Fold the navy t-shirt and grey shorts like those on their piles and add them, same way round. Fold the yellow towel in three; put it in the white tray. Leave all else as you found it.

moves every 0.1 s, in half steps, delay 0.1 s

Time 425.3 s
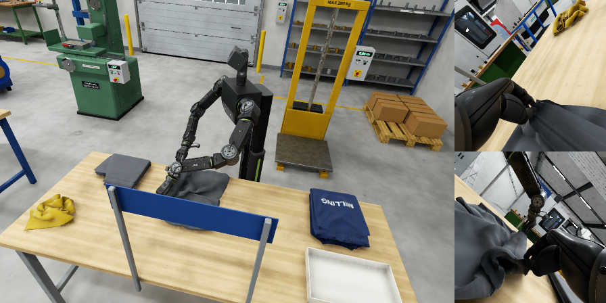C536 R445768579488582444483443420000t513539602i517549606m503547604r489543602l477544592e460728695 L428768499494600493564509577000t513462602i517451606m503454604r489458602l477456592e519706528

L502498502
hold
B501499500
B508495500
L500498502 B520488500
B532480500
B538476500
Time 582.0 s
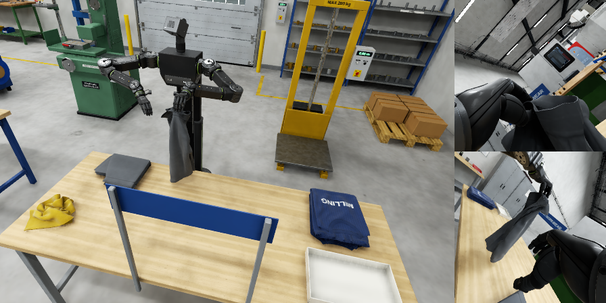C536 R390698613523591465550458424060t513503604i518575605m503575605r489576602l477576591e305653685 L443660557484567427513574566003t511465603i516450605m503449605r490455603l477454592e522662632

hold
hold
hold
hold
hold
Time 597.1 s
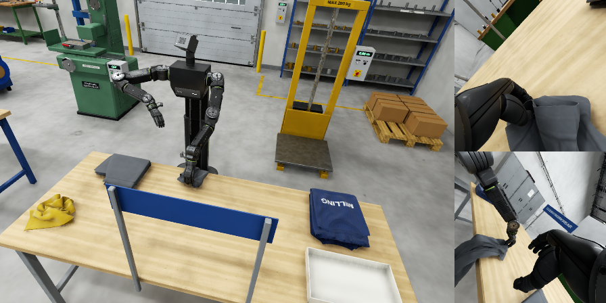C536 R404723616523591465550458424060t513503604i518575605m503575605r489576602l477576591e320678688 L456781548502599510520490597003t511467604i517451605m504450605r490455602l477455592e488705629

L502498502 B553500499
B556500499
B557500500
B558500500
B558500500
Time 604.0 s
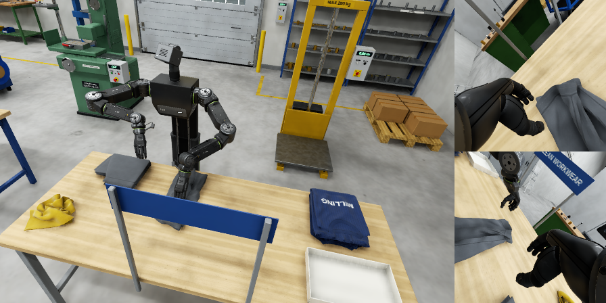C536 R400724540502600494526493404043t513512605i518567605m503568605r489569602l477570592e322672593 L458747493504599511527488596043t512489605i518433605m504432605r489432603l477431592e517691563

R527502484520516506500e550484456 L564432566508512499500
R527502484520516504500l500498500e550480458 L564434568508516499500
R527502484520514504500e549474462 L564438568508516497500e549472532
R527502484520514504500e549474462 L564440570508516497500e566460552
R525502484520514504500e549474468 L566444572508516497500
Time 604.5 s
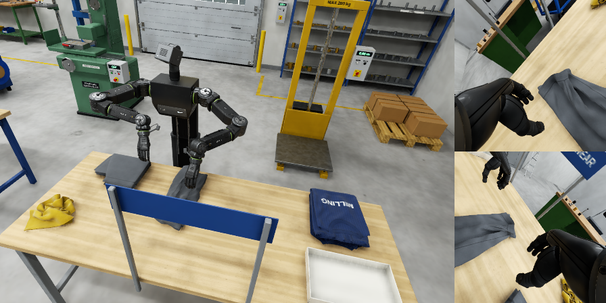C536 R405725537499600508515508402044t512511605i518568605m503568605r489569602l477570592e331668585 L470735505506599515535484592044t512489605i518433605m504432605r489432603l477431592e531684572

R523502484518514504500e547476472 L564448572506514499500
R521502486518514502500e546478474 L558456567506514499500
R519500488514512501500e540476479 L549464557506510499500
R513500489510508501500e531478485 L538472544506508499500
R507500495 L524482528
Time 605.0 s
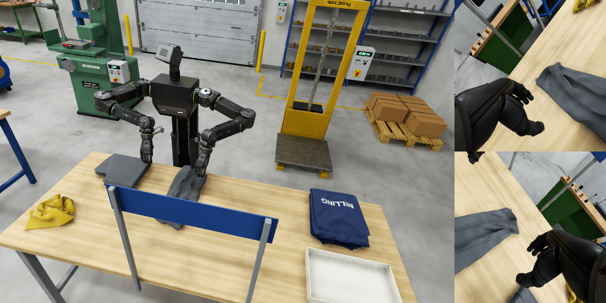C536 R410725534499598520507520402044t512511605i518568605m503568605r489569602l477570592e340664580 L482726517509598517542480588044t512489605i518433605m504432605r489432603l477431592e542677583

R502500498502502500500 L511490517502504500500
hold
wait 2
L498498502
hold
hold
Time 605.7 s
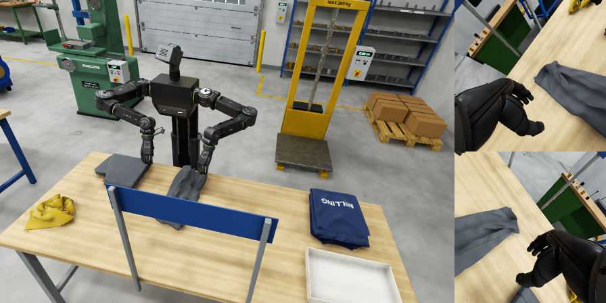C536 R410725534499598521506521402044t512511605i518568605m503568605r489569602l477570592e341663580 L483725519509598518544480587044t512489605i518433605m504432605r489432603l477431592e543676585

L496498502
R498498504 L494498499
hold
hold
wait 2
B499501500
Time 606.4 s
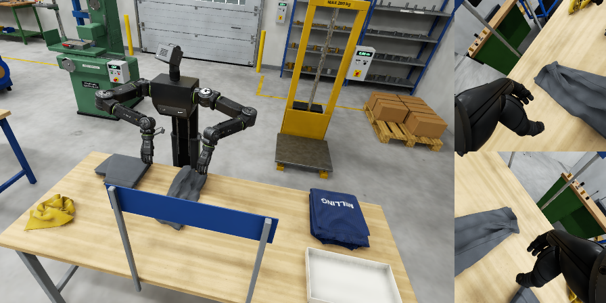C536 R410725534499598521506521402044t512511605i518568605m503568605r489569602l477570592e341663580 L483725519509598518544480587044t512489605i518433605m504432605r489432603l477431592e543677584

B493506500
B482514499
B470522499
B461530499
B454535499
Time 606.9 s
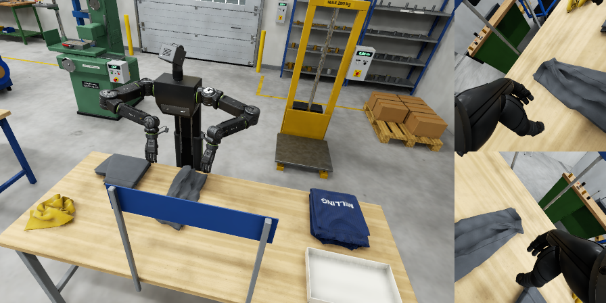C536 R419725542499598521506521402044t512511605i518568605m503568605r489569602l477570592e351662589 L492725527510598518544479587044t512489605i518433605m504432605r489432603l477431592e553676593

B450539499
B449539499
B452538499
B457533499
B464528499
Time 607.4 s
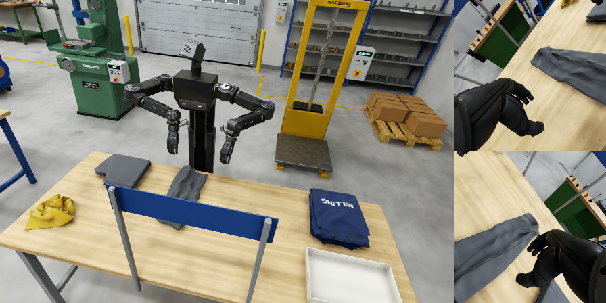C536 R444725563499598520505521402044t512511605i518568605m503568605r489569602l477570592e374663609 L517725547509598518545480587044t512489605i518433605m504432605r489432603l477431592e576677612

B474520499
B486511499
hold
hold
hold
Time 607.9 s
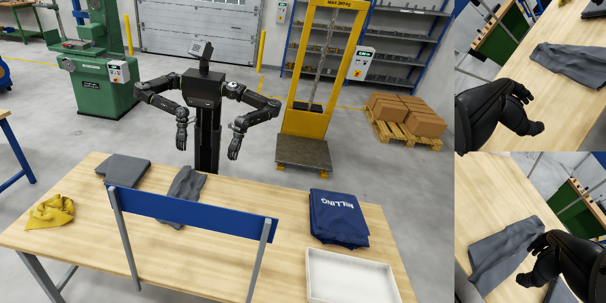C536 R450725569499598521505521402044t512511605i518568605m503568605r489569602l477570592e381663615 L522725553509598518545480587044t512489605i518433605m504432605r489432603l477431592e583677617

hold
R505494508
hold
hold
hold
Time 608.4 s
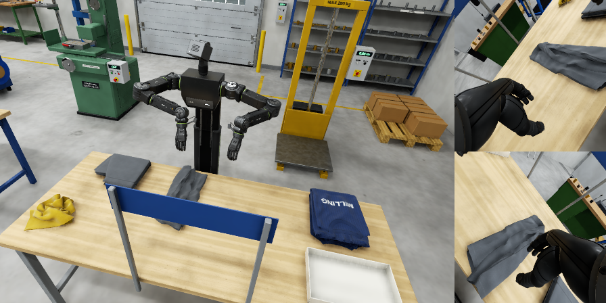C536 R450725569499598520505520402044t512511605i518568605m503568605r489569602l477570592e381663615 L523725553509598518545480587044t512489605i518433605m504432605r489432603l477431592e583677618

hold
hold
hold
hold
B503500500
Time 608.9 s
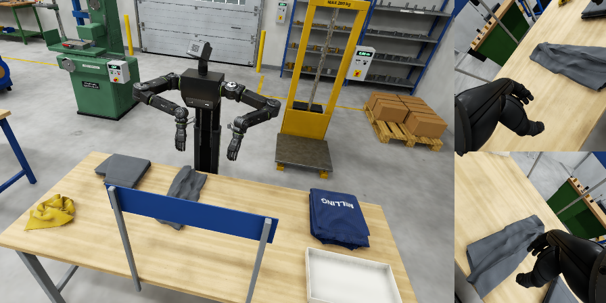C536 R450725569499598521505521402044t512511605i518568605m503568605r489569602l477570592e381663615 L523725553509598518545480587044t512489605i518433605m504432605r489432603l477431592e583677618

B513502500
B526504500
B537505500
B541505500
B538505500
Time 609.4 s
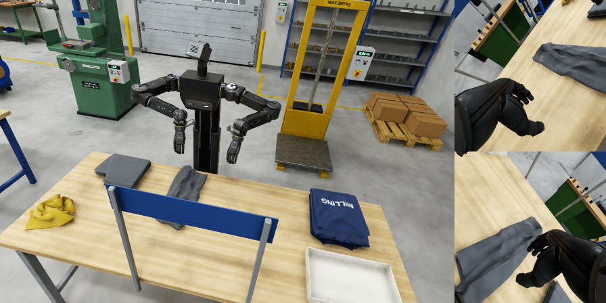C536 R449725555499598521505521402044t512511605i518568605m503568605r489569602l477570592e380663601 L522726539509598518545480587044t512489605i518433605m504432605r489432603l477431592e582677604

B529504500
B516502500
hold
hold
hold
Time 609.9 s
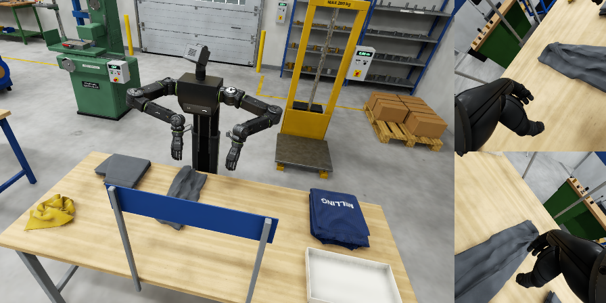C536 R448725548499598520505520402044t512511605i518568605m503568605r489569602l477570592e379662594 L521725532509598518545480587044t512489605i518433605m504432605r489432603l477431592e582676597

hold
hold
hold
hold
hold
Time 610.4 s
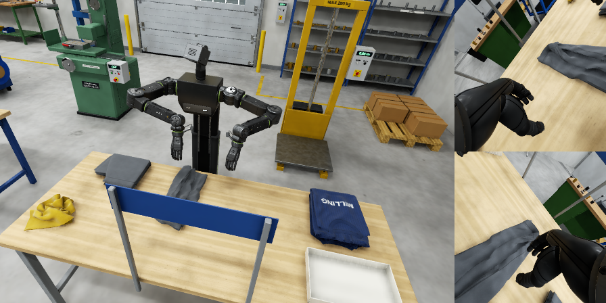C536 R448726547499598521505521402044t512511605i518568605m503568605r489569602l477570592e379663594 L521726531509598518545479587044t512489605i518433605m504432605r489432603l477431592e581677597

R493498507 L495500506498504500500
R488500505500496500500 L494508503498510502500
R477500506498494500500 L490516501498518502500
R469498509498492500500 L488522503498524504500
R459498514496490500500 L483526507498530504500
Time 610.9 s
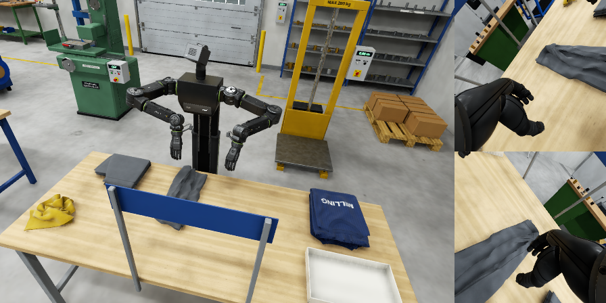C536 R446725548498598520507520402044t512511605i518568605m503568605r489569602l477570592e377663595 L520728531510598517551481584044t512489605i518433605m504432605r489432603l477431592e581677597

R452498518498490500500 L481530510496534504500
R446498519498488500500 L481534512496538504500
R442498521498488500500 L481538512495538506500
R440498521496488498500 L481540514495540506500
R438498523496488498500 L479542516495538506500
